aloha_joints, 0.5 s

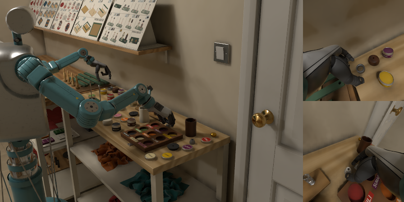R joints 45 48 -33 86 22 -73 99, 619 -445 27, 39 20 -90, 37 -93 -5, 19, tips 16 23 124, 15 71 125, 6 43 74. L joints 56 36 -19 68 59 -70 10, 655 326 83, -1 -39 -92, -100 0 1, 42, tips 15 -7 124, 15 -86 125, 6 -43 74. Torso joints 265. Base. Camera -211 -1596 656, 51 79 -34, 83 -55 -4
[0.980, 0.621, -0.339, 1.192, 1.023, -1.215, 0.168, 0.44, 0.015, -0.007, 0.124, 0.015, -0.086, 0.125, 0.006, -0.043, 0.074, 0.779, 0.841, -0.571, 1.497, 0.375, -1.276, 1.724, 0.20, 0.016, 0.023, 0.124, 0.015, 0.071, 0.125, 0.006, 0.043, 0.074, 0.265, 0.000, 0.000, 0.000]

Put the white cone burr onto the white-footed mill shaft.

[0.981, 0.621, -0.339, 1.191, 1.024, -1.216, 0.168, 0.44, 0.015, -0.007, 0.124, 0.015, -0.086, 0.125, 0.006, -0.043, 0.075, 0.786, 0.820, -0.596, 1.458, 0.358, -1.245, 1.736, 0.19, 0.015, 0.024, 0.124, 0.015, 0.070, 0.125, 0.007, 0.043, 0.074, 0.265, 0.000, 0.000, 0.000]
